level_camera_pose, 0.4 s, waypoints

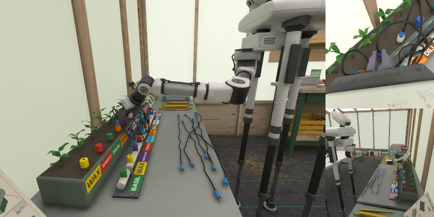R -195 250 766, -56 70 45, 63 0 78, 12. Base. Camera 413, -1 28 96, 100 2 0
R451562442444570545563500578012 B500500500

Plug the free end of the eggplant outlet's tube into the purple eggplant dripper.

R451568442446572544563500578000
